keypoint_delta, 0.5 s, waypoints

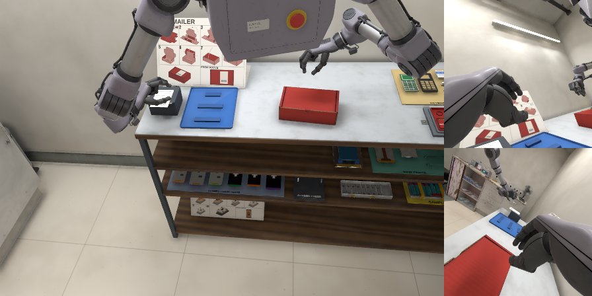R 267 815 1196, -33 94 -5, -94 -33 13, 21, tips 15 29 124, 22 65 126, 5 65 125, -11 40 66, -27 38 60. L -285 819 1131, 84 34 42, -11 87 -49, 33, tips 15 -23 125, 23 -71 126, 5 -71 125, -11 -40 66, -27 -38 60. Base. Camera 987, -6 71 70, 100 9 0

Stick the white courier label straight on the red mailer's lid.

R501500499496499501504502500t500500500i500500500m500499500r500500500l500501500 L501501499500503498501495503t500500499i500500499m500500500r500500500l500500500 B510559537
